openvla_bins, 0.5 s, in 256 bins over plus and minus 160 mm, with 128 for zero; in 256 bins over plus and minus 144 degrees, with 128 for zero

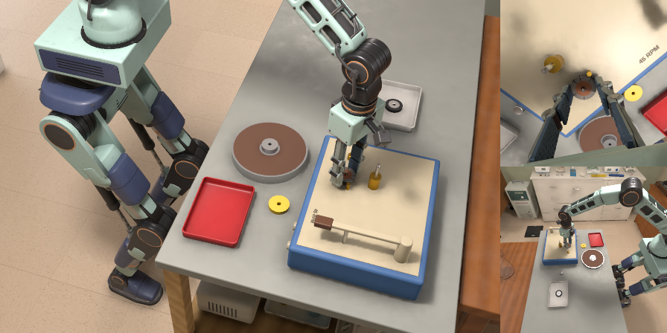R 200 7 1248, -1 67 74, -74 50 -46, 43. Base. Camera 1822, 1 -66 -75

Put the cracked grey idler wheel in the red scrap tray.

127 115 113 128 128 128 68 128 128 128
